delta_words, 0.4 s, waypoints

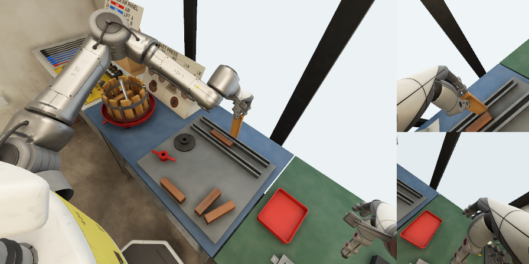R 378 477 110, 0 100 0, 71 0 70, 104, tips 9 -10 133, 25 112 135, 7 113 135, -11 113 131. L 184 544 547, 1 100 1, -77 1 -64, 7, tips 17 -38 134, 25 -62 135, 6 -61 135, -11 -47 60. Base. Camera 782, 3 77 64, 100 -3 0

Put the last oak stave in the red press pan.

R right 0 L left 133 up 28 away 80 tipnear 1 cw 7 tipleft 1 close 7t501484494i498509497m500507496r500500500 B500500500
